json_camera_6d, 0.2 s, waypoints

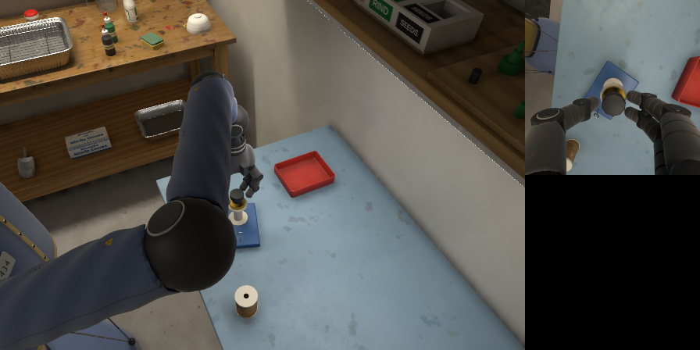R -72 52 1140, -1 66 75, 80 -44 41, 44, tips 0 -34 177, 15 33 178, -15 32 178. Base. Camera 1017, 1 -67 -74
{"arm": {"position": [-0.072, 0.052, 1.140], "rotation": [-0.602, -0.601, 0.526, 0.799, -0.444, 0.406], "gripper": 0.044, "thumb": [0.000, -0.034, 0.177], "index": [0.015, 0.033, 0.178], "middle": [-0.015, 0.032, 0.178]}, "base": [0.000, 0.000, 0.000]}

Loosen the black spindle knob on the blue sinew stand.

{"arm": {"position": [-0.072, 0.051, 1.140], "rotation": [-0.530, -0.638, 0.559, 0.848, -0.391, 0.357], "gripper": 0.044, "thumb": [0.000, -0.034, 0.177], "index": [0.015, 0.033, 0.178], "middle": [-0.015, 0.032, 0.178]}, "base": [0.000, 0.000, 0.000]}
